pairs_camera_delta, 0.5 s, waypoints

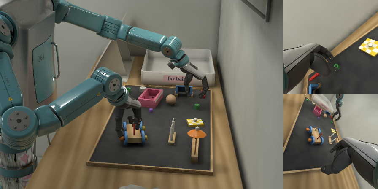R -41 111 1506, -1 93 37, 68 -26 68, 39, tips 15 9 124, 15 84 126, 6 44 74. L 219 0 1944, -2 93 36, -100 -3 2, 31, tips 15 -24 124, 23 -70 125, 6 -70 125. Base. Camera 791, 1 -93 -37

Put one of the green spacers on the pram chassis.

R: position x=+0 y=+0 z=+0 grip=+1 thumb thumb_x=+0 thumb_y=+0 thumb_z=+0 index index_x=+0 index_y=+0 index_z=+0 middle middle_x=+0 middle_y=+0 middle_z=+0 | L: position x=+12 y=+18 z=+19 rotation rx=+0.5 ry=+0.4 rz=+0.0 grip=+1 thumb thumb_x=+0 thumb_y=+0 thumb_z=+0 index index_x=+0 index_y=+0 index_z=+0 middle middle_x=+0 middle_y=+0 middle_z=+0 | base forward=+0 left=+1 turn_left=+0.0
